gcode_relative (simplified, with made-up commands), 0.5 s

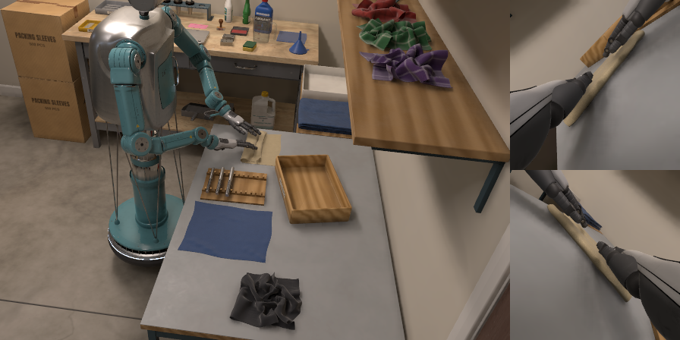R 443 -76 780, 32 13 -94, 87 35 34, 29, tips 56 104 75, 27 143 97, 4 153 102. L 444 100 781, 32 -13 -94, -87 35 -34, 30, tips 55 -104 74, 27 -144 97, 4 -153 102. Base. Camera 683 -1730 1960, -7 80 -59, 99 13 6

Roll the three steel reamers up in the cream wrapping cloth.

T1 G91 G1 X-20.7 Y-0.3 Z3.1
T2 G91 G1 X-20.8 Y-0.2 Z2.8 A0.0 B0.0 C0.0 S30.1
